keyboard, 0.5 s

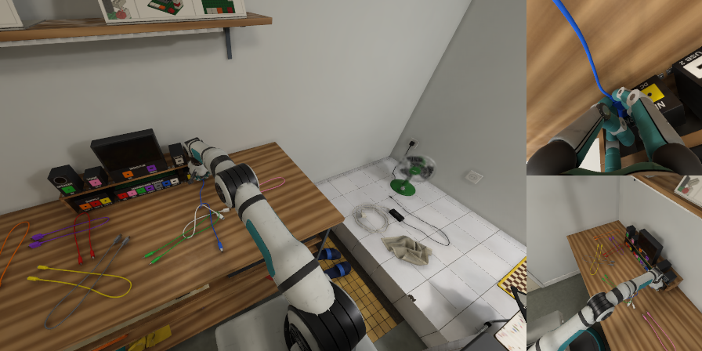R -321 739 782, -13 95 28, -39 -31 87, 26, tips 0 28 100, 10 -4 148, 14 11 151, -13 10 151, -10 -4 148. Base. Camera 783, 0 68 73, 100 0 0

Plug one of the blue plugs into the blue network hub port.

> a2 f1 w4 x15 index -6 6 -4 little 7 5 -4
